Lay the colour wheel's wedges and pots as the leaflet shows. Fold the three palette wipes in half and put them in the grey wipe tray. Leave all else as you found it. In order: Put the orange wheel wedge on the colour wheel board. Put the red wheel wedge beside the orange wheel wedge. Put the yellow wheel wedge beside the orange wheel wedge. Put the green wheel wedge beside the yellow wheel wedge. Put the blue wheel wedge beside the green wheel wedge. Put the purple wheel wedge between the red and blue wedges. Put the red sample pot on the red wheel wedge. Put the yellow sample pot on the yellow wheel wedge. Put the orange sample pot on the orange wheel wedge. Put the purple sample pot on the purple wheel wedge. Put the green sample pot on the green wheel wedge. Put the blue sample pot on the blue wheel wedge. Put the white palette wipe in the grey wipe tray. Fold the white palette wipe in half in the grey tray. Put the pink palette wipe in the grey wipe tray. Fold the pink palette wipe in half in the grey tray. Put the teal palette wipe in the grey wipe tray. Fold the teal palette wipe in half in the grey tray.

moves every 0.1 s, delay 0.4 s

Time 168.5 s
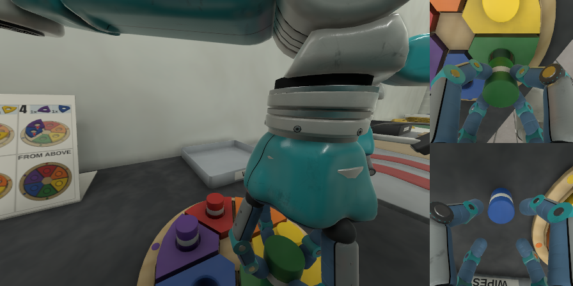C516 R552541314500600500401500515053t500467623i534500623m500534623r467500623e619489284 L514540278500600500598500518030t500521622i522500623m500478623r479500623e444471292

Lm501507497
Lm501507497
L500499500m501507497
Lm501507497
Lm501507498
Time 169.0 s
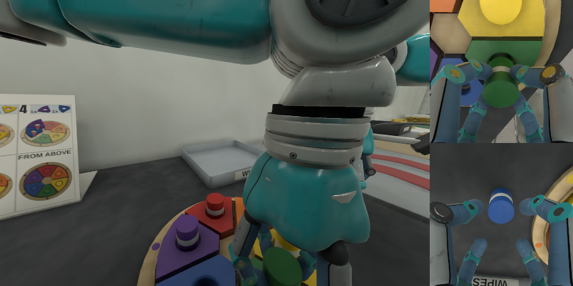C516 R552541314500600500401500515053t500467623i534500623m500534623r467500623e619489284 L514543278500600500598500518030t500521622i522500623m500478623r479500623e445474292

Lm501507498
L500499499m501507498
L500500499m502507497
L500501498m502507497
L500502498499500499500m502507497
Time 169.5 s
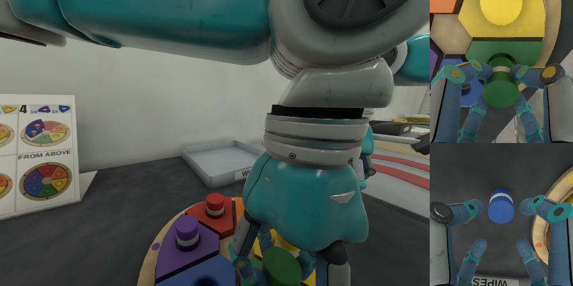C516 R552541314500600500401500515053t500467623i534500623m500534623r467500623e619489284 L514543278500600500598500518030t500521622i522500623m500478623r479500623e445474292

L500502498m502507497
L500503499m502507498
L500503499m502507498
L500504499m502507498
L500504500m502507497
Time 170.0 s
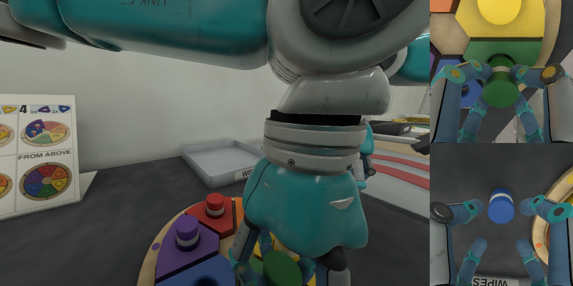C516 R552541314500600500401500515053t500467623i534500623m500534623r467500623e619489284 L514544277501600500598499518030t500521622i522500623m500478623r479500623e444475292

L500504500m502507497
L500503499m502507497
L500503499m502507497
L500504499m502507498
L500504500m502507498
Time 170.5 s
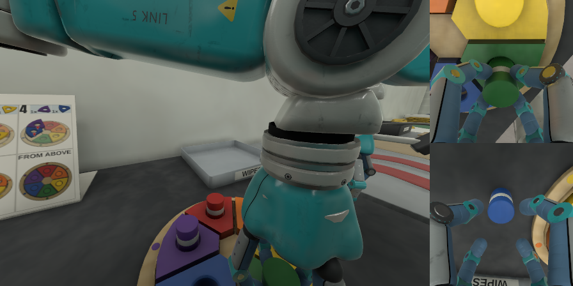C516 R552541314500600500401500515053t500467623i534500623m500534623r467500623e619489284 L514547277501600499598499518030t500521622i522500623m500478623r479500623e445476292

L500503499m502507498
L500502499m502507497
L500501499m502507497
Lm502507497
L500499499t500493497i490500496m502509497r510500496
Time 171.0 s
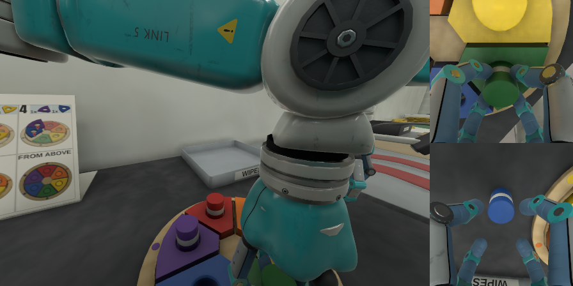C516 R552541314500600500401500515053t500467623i534500623m500534623r467500623e619489284 L514549278501600500598499518030t500521622i522500623m500478623r479500623e445478292

Lm502509497
Lm502509497
Lm502509496
Lm502509496
Lm502509496
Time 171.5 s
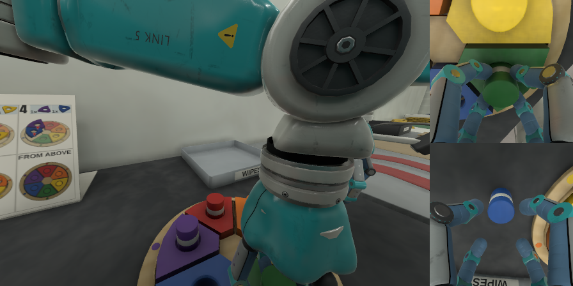C516 R552541314500600500401500515053t500467623i534500623m500534623r467500623e619489284 L514550277501600500598499518029t500521622i522500622m500478623r479500623e445478292

R500500499 Lt500496498i495500498m501505498r505500498
R500502499 Lt500499500i499500500m500501500r501500500
R500505499 Lt500501500i501500500m500499500r499500500
R501509499 Lt500503500i503500500m500497500r497500500
R501512499 Lt500504500i504500500m500496500r496500500
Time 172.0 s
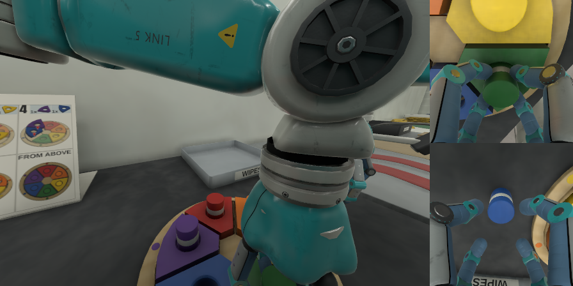C516 R552541314500600500401500515053t500467623i534500623m500534623r467500623e619489284 L514550277501600500598499518029t500521622i522500622m500478622r479500623e445478292

R501513500 Lt500508500i507500500m500493500r491500500
R500513500 Lt500509500i509500500m500491500r490500500
R500512499
R501511499 Lt500504500r495500500
R501508499
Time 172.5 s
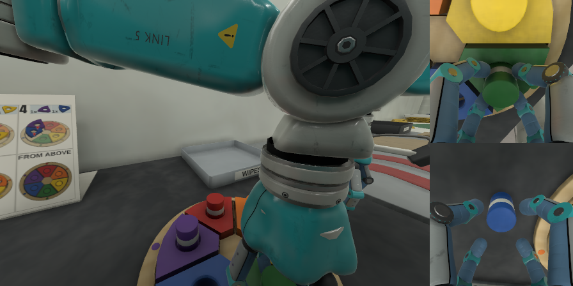C516 R552545314500600500401500515053t500467623i534500623m500534623r467500623e619491284 L514550277501600499598499518036t500525622i525500623m500475623r476500623e445478292

R500504500
hold
R500499499
hold
hold
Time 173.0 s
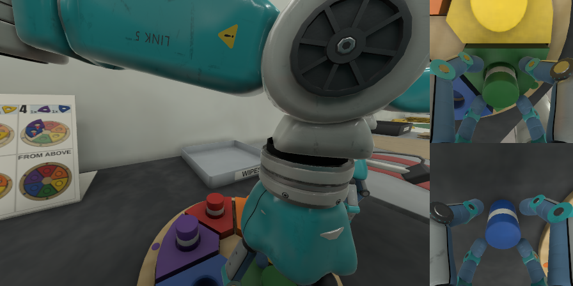C516 R553552314500600500401500515053t500467623i534500623m500534623r467500623e619494283 L514550277501600499598499518053t500533623i533500623m500467623r467500623e445478292

Rt500508500i493500500m500492500r508500500
Rt500512500i489500500m500488500r512500500
Rt500512500i489500500m500488500r512500500
Rt500506500i490500500m500495500r506500500
Rt500504500i495500500m500495500r505500500
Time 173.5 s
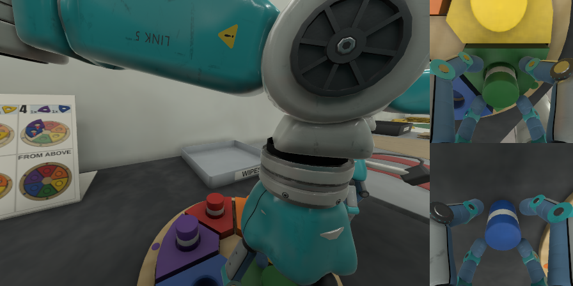C516 R553552314500600500401500515053t500467623i533500623m500533623r467500623e619495283 L514550277501600499598499518053t500533623i533500623m500467623r467500623e445478292

Rt500502499i499500499m500497499r503500499
Rt500506498i494500498m500491497r508500497
Rt500509496i489500495m500487494r512500494
Rt500507497i490500496m500489496r509500496
Rm500490496
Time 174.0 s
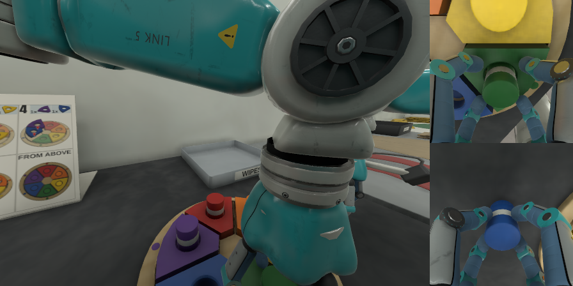C516 R553552314500600500401500515031t500478624i523500624m500523624r478500624e619495283 L514550277501600499598499518053t500533623i533500623m500467623r467500623e445478292

hold
hold
L500495499
L500492499
L500488500
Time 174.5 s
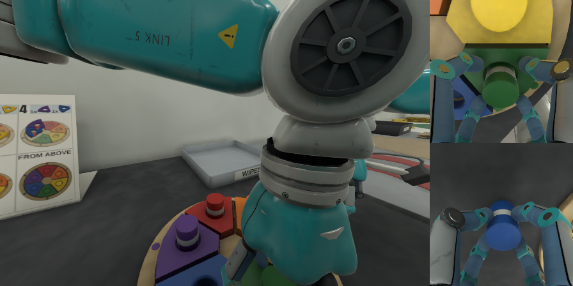C516 R553552314500600500401500515029t500480623i523500623m500522623r480500623e619495283 L514550277501600499598499518053t500533623i533500623m500467623r467500623e445478292

L500483500
R500496499 L500478499
R500492499 L500475499
R500488500 L498473500
R500484500 L494474502500499500500
R500480499 L481477508500495500500
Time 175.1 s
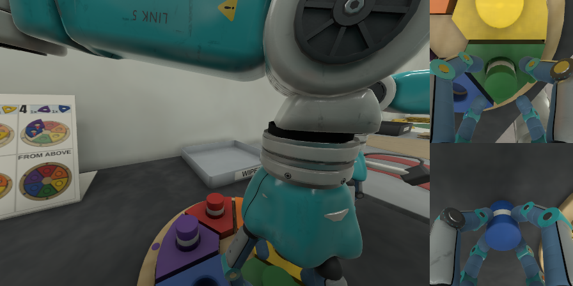C516 R553552314500600500401500515029t500480623i523500623m500522623r480500623e619495283 L514545278501600500598499518053t500533623i533500623m500467623r467500623e444475292

R500476499 L468483514500491500500
R499474500 L460489518500489500500
R498474499 L457492520500488501500
R493476495500501500500 L456493519500488501500
R487479491500503500500t500508497i489500496m501488495r509500497 L456493519500488500500
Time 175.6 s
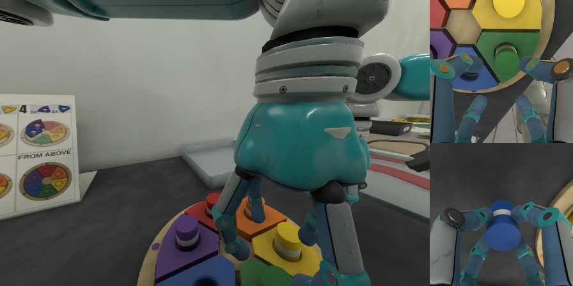C516 R552545314500600500401500514029t500480623i523500623m500522623r480500623e619490284 L509531280501600500597499523053t500533623i533500623m500467623r467500623e435467293

R476486486500505500500t500509496i487500495m501486494r511500496 L456493520500489500500
R468494482500507500500i487500494m501486494 L457494520500489500500
R465498479500508500500m501486494r511500495 L457494520500488501500
R466499479500508500500t500507497i489500495m501488495r509500496 L456493519500488501500
R466499479500508500500t500506498i491500497m501490496r507500497 L456493519500489500500
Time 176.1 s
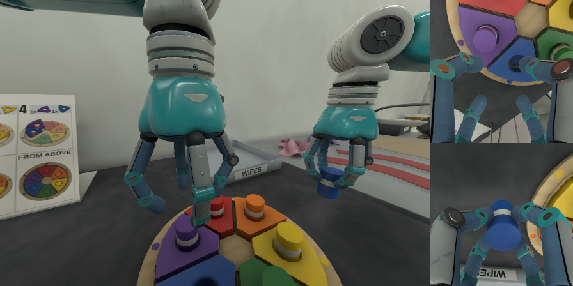C516 R549533312500600500401500516029t500480623i523500623m500522623r480500623e617486286 L487528290501600500591499542053t500533623i533500623m500467623r467500623e415465292

R465499479500508500500m501490496 L457493520500489500500
R465498479500507500500m501490496 L458494520500489500500
R465498479500507501500t500506497m501490496 L461494519500489501500
R466498479500508501500 L466494516500491501500
R466499479500508500500e464491512 L472495512500492500500
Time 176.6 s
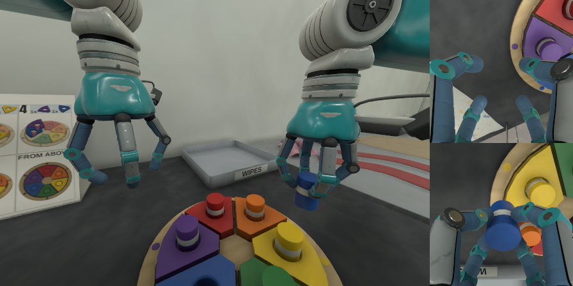C516 R532532302500600500405500530029t500480623i522500623m500522623r480500623e604489295 L463525301501600500580499560053t500533623i533500623m500467623r467500623e393464284

R465499479500508500500e463484511 L479496509501494500500
R464498479500507500500t500507497i490501496m501489496r508501497 L486497506501496500500
R465498479500507501500t500506497i491501496m501490496r507501497 L494498502
R468500480500507501500t500506498m501490496
R474505484500506500500m501490496
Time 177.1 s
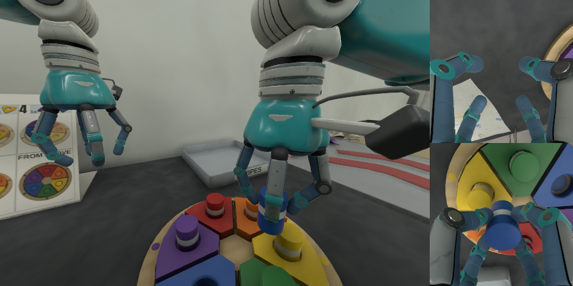C516 R513532291500600500410500543029t500479623i523500623m500522623r480500623e584489302 L443523310500600500567500574053t500533623i533500623m500467623r467500623e380463275

R481510488500505500500m501490496 L500498499
R490514494
R497514497
R500512499
R500510499
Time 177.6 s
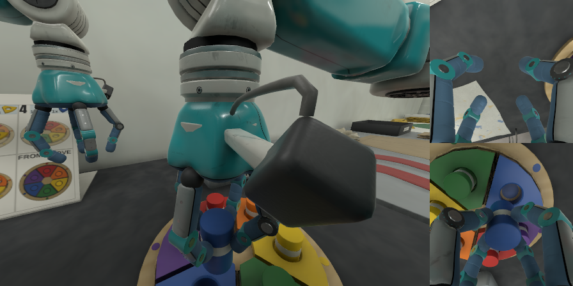C516 R496533280500600500416500554029t500479623i523500623m500522623r479500623e564488304 L440523312500600500565500576053t500533623i533500623m500467623r467500623e378463273

R500507499m501490496
R500504499m501490496
Rm501490496
Rm501490496
Rm501490496
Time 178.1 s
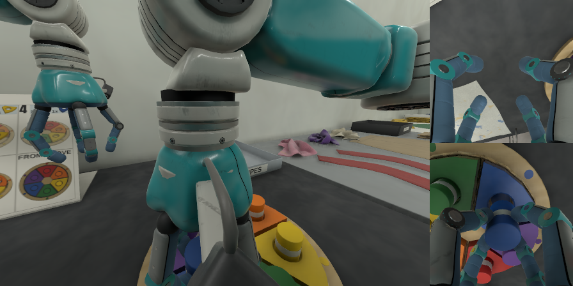C516 R493541279500600500417500556029t500479623i523500623m500522623r479500623e562492303 L439523312500600500565500576053t500533623i533500623m500467623r467500623e378463273

Rm501490496r507501498
Rm501490496r507501498
Rm501490496r507501498
R501499499m501490495r507501497
R501500500i491501497m501490496r507501497
R501501500i491501497m501490496r507501497
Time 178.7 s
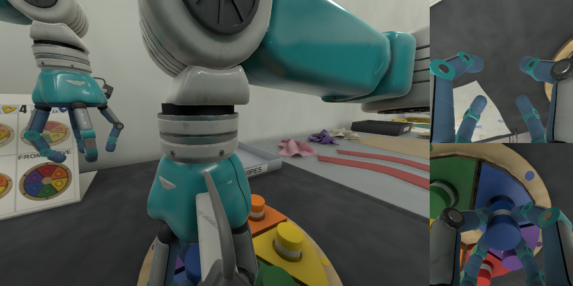C516 R493542279500600500417500556029t500479623i522500623m500522623r479500623e562493303 L439523312500600500565500576053t500533623i533500623m500467623r467500623e378463273

R501501500m501490496r507501497
R501501499499500500500i491501496m501490496r507501497
R501501499i491501496m501490496r507501497
R501501500i491501496m501490496r507501497
R501502500m501490496
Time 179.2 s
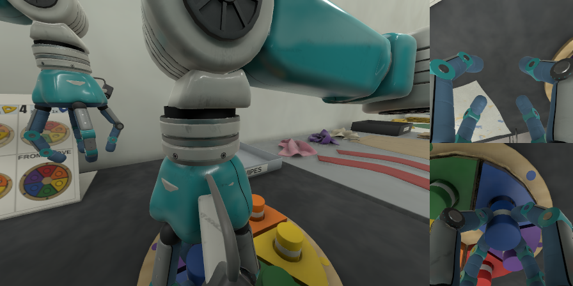C516 R494543279500600500417500556029t500479623i523500623m500522623r479500623e562493303 L439523312500600500565500576053t500533623i533500623m500467623r467500623e378463273

R501502499m501490496
R500503499m501490496
R500504499m502490496
R500504499i491501497m502490496r507501498
R500503499i491501497m502490496r507501498
